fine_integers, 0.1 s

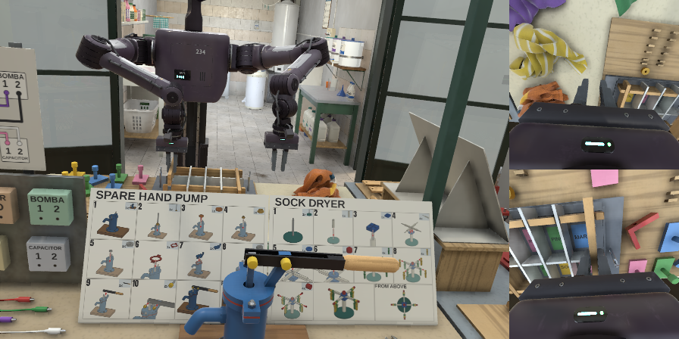R 346 -50 118, 0 0 -100, -1 -100 0, 11. L 486 325 194, 0 0 -100, 0 -100 0, 21. Base. Camera 1819 78 664, -93 12 -34, 9 99 8
34624,-4983,11807,31391,-84,5,1139,48555,32474,19366,31391,60,-62,2121,0,0,0

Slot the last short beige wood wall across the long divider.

34620,-5086,10448,31394,-103,-22,21,48600,32418,19351,31403,60,-72,2121,1,5,-5
